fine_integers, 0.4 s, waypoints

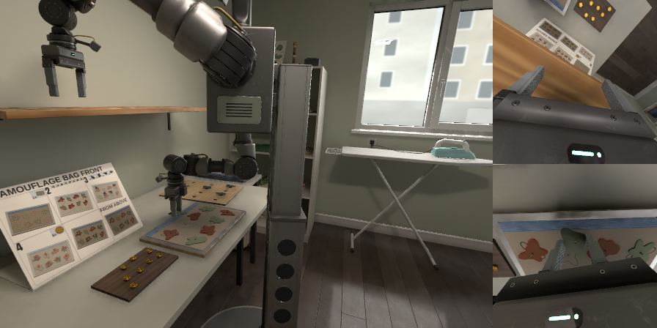R 320 -145 64, 0 -1 -100, -15 -99 0, 42. L 550 100 540, 0 0 -100, 0 100 0, 110. Base. Camera 14 881 524, 1 -97 -23, -100 -2 2
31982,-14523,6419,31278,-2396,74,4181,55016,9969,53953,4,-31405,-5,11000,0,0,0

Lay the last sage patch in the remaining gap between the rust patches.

27464,-10876,5652,31412,-1146,12,3247,54988,10004,53951,11,-31411,-10,11000,0,-3,0
